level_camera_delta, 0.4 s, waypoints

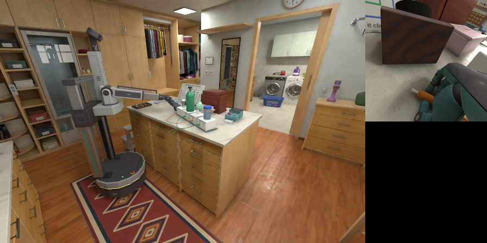R -70 599 1771, 6 95 32, 98 0 -21, 2, tips 18 32 104, 19 63 105, 7 37 87, -8 32 78, -18 32 70. Base. Camera 1475, -1 39 92, 100 3 0

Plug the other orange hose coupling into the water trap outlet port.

R500493500500500500498t501509496i502488495m500499498r500499498l501500499
